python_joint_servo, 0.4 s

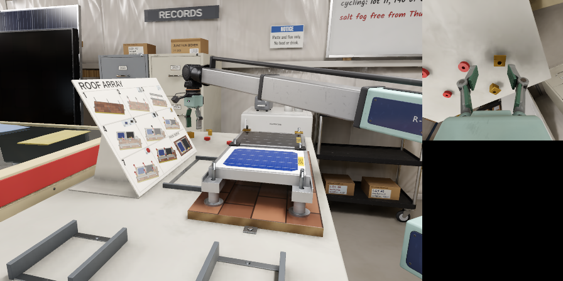R joints -13 96 295 296 0 -97 86, 1066 237 937, 0 0 -100, 96 29 0, 60. Torso joints 557. Base. Camera -122 709 1157, 88 -41 -22, -42 -91 0
arm.servo_j([-0.229, 1.682, 0.295, 0.296, 0.000, -1.686, 1.506])
arm.gripper.move(0.060)
torso.move(0.557)
base.move(0.000, 0.000, 0.000)

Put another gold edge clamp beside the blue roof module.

arm.servo_j([-0.229, 1.675, 0.296, 0.296, 0.000, -1.678, 1.505])
